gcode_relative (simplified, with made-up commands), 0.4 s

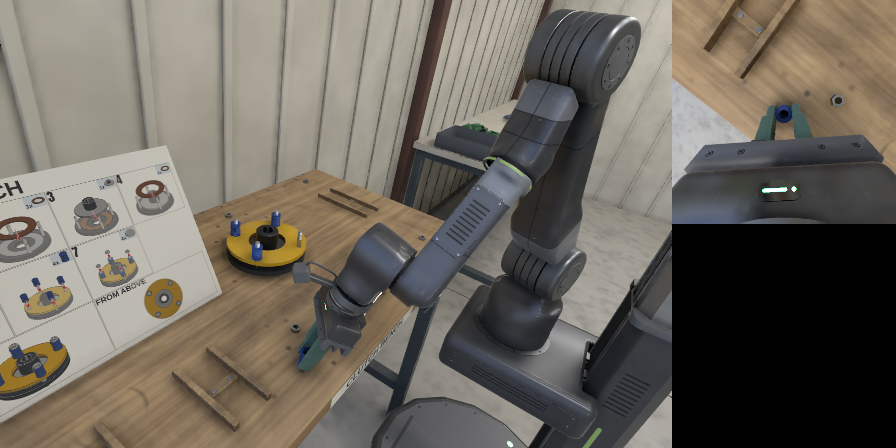R 319 432 23, 28 27 -92, 69 -73 0, 22. Base. Camera 71 816 536, 45 -75 -49, -81 -57 13

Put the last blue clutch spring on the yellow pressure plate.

G91 G1 X29.2 Y-31.3 Z24.0 A-0.2 B0.0 C-3.7 S0.0
